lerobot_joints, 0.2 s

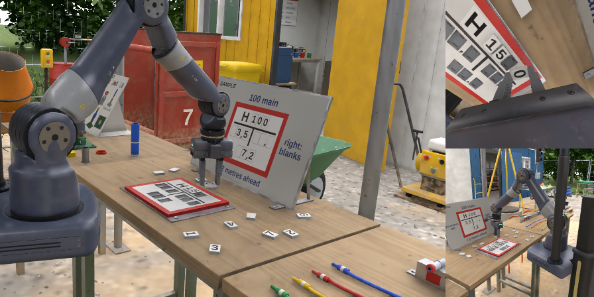R joints -22 46 85 0 49 -65, 501 180 63, 0 0 -100, 100 -5 0, 35. Torso joints 516. Base. Camera 70 -1060 486, 34 91 -24, 94 -34 6
{"j1.pos": -22.0, "j2.pos": 45.5, "j3.pos": 85.1, "j4.pos": 0.3, "j5.pos": 49.1, "j6.pos": -65.3, "grip.pos": 32, "t1.pos": 516.2, "forward.pos": 0.0, "left.pos": 0.0, "turn_left.pos": 0.0}

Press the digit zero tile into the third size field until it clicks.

{"j1.pos": -24.3, "j2.pos": 44.6, "j3.pos": 87.3, "j4.pos": 0.3, "j5.pos": 47.9, "j6.pos": -79.4, "grip.pos": 1, "t1.pos": 516.2, "forward.pos": 0.0, "left.pos": 0.0, "turn_left.pos": 0.0}
